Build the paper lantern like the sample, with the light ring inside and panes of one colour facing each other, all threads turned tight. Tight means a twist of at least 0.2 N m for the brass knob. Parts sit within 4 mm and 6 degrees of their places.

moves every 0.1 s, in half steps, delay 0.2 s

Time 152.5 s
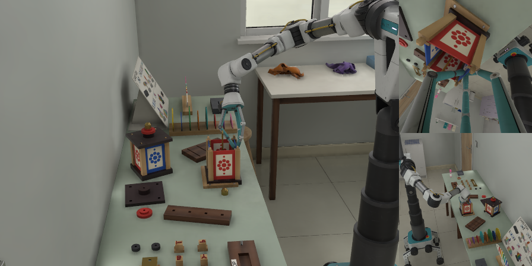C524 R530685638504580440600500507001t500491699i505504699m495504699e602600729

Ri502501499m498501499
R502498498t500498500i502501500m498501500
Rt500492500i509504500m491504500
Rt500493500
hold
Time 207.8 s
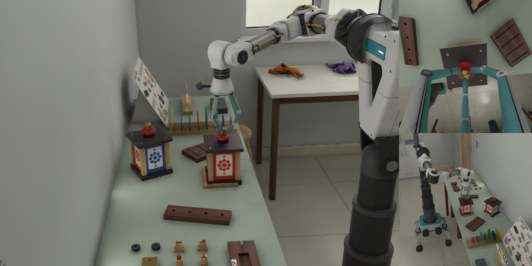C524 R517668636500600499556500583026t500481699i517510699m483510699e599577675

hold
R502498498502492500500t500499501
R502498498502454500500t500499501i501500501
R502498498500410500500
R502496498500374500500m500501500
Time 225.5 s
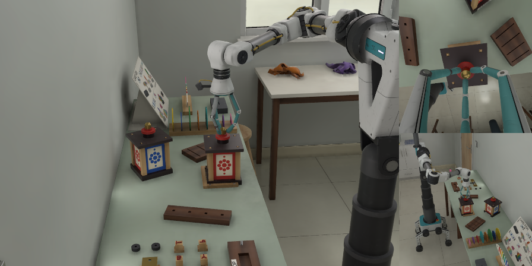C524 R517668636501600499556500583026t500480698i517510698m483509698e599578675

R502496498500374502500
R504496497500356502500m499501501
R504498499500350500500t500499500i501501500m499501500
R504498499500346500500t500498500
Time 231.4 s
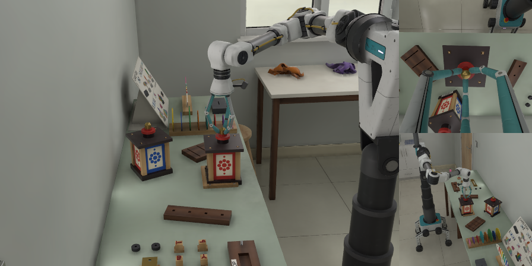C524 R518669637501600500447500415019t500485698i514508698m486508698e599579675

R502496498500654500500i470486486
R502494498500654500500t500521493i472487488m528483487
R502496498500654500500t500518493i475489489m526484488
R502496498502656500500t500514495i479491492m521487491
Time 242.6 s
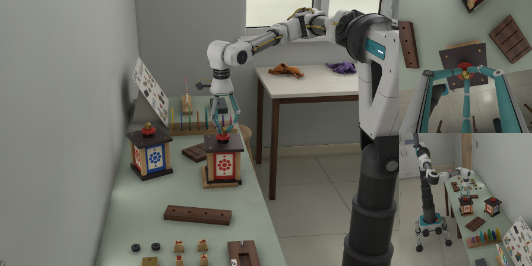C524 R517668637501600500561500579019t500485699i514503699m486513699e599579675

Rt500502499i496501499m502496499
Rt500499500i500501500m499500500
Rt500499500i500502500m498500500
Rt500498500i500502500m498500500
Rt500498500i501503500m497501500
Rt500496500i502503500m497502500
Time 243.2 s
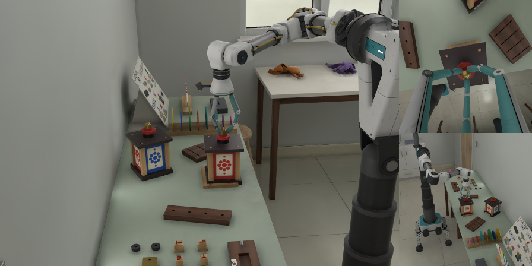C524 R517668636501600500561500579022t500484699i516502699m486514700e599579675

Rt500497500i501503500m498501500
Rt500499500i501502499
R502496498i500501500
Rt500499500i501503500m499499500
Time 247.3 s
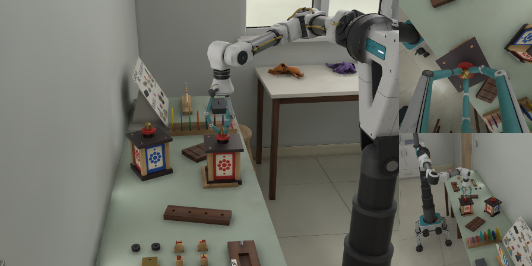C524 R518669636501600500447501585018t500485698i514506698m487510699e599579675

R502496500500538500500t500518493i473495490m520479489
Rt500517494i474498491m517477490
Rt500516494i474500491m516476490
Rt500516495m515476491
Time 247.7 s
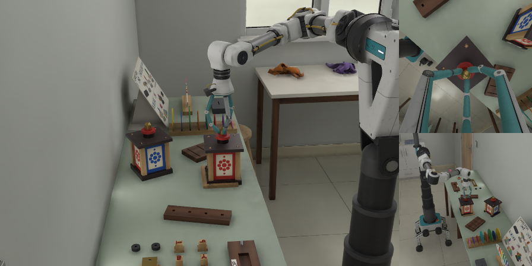C524 R517669636500600500469501595018t500486698i514503698m488512698e599579675

R504496497i474502492m515475491
Ri473502491m515474490
R504496497500504500500t500515495i474503492m514474491
R504496499500524500500i475504492m513474491
R504496499500542500500t501514495m512474491
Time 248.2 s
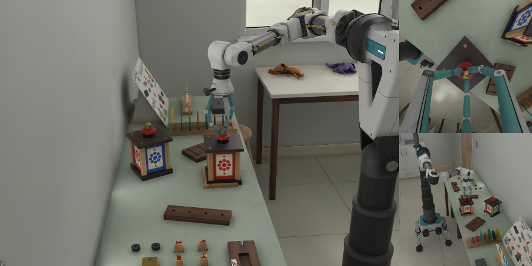C524 R517669636500600500472500596018t500486698i514504698m487512699e599579675

R504496499502542500500
Ri476504493e496490501
Rt501515495i474504492m514474490
hold
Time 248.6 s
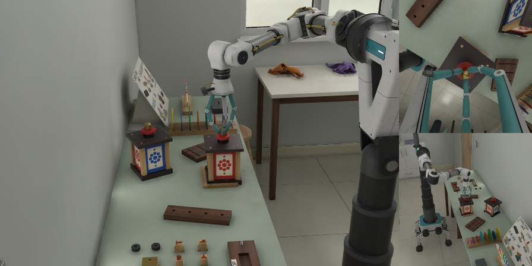C524 R517669636500600500488500599018t500485698i514504698m486510699e599579675

R504496499500504500500
hold
hold
Rt500511496i484497494m515486493
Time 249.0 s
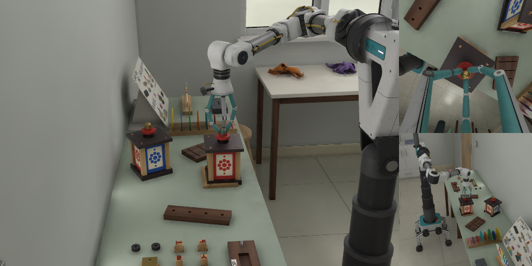C524 R517669636500600500492500600018t500486698i514504698m486510699e599578675

Rt500504499i493501498m504493498
Rt500499500i500501500m499500500
Rt500499500i500502500m498500500
Rt500499500i500502500m497500500
Rt500498500i500502500m497501500
Rt500495500i504505500m496502500
Rt500494500i504507500m497501500
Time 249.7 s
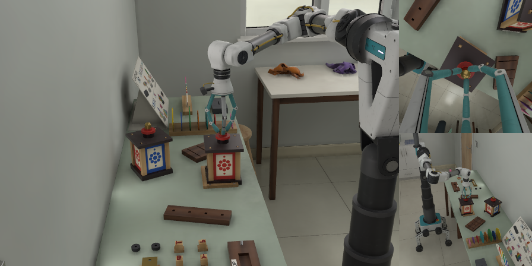C524 R518668636500600500493500600023t500483699i517504699m484511699e599578675

Ri503507501m497500501
Rt500498501i501503501
hold
hold
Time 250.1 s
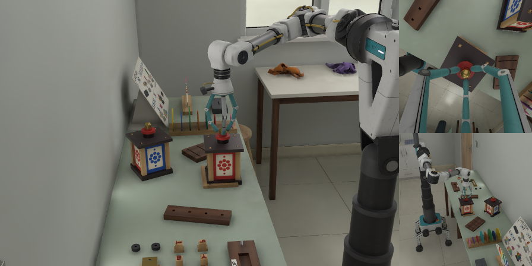C524 R518668637500600500493500600034t500477699i521511699m480513699e599578675

hold
R502482498t500498500i502502500m498501500
R501466496t500492500i507504500m493504500
R501444485t500487500i511507500m489506500
R502428469t500484500i514508500m486508500
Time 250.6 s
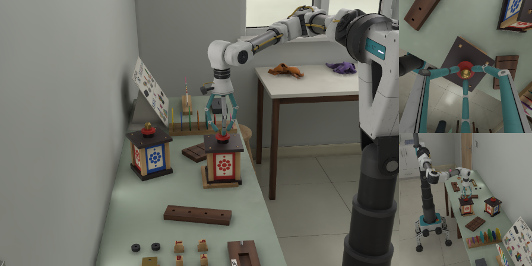C524 R518668636500600500493500600036t500476700i522512700m479513700e599578675

R503420444t500483500i515509500m485508500
R503422422t500483500i515509500m485509500
R505428411m489506500
R505436413t500494500i506503500
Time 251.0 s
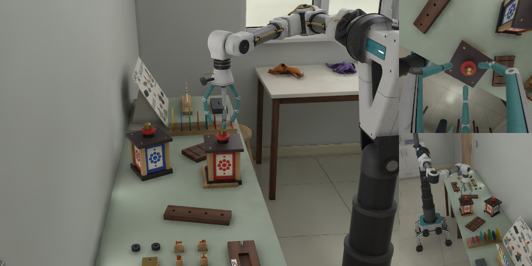C524 R518657632500600500493500600079t500453700i540523700m460523700e598577675

R504446426i502501500
R504456438
R503466455
R504476467
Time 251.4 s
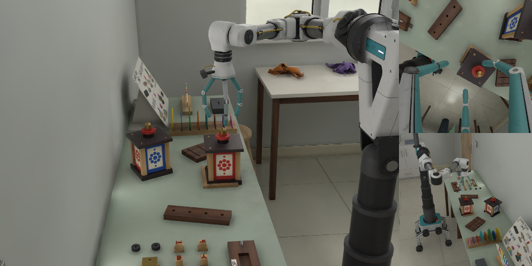C524 R518648619500600500493500600097t500445700i548527700m452527700e592582673

R502484479
hold
hold
hold
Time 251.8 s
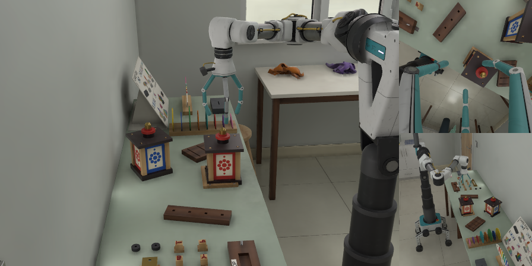C524 R518644614500600500493500600097t500445700i548527700m452527700e588585672

hold
hold
hold
hold
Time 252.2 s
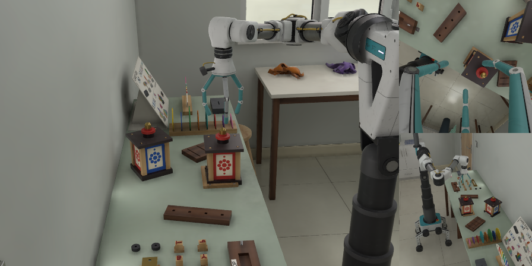C524 R518644614500600500493500600097t500445700i548527700m452527700e587586671

R504498497
hold
hold
hold
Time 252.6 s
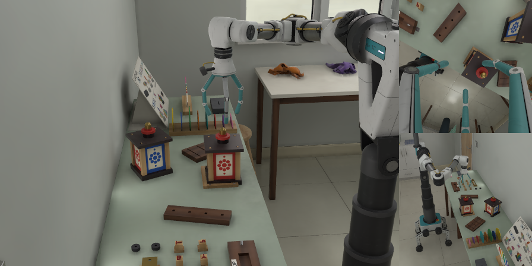C524 R518644614500600500493500600097t500445700i548527700m452527700e587586671

done
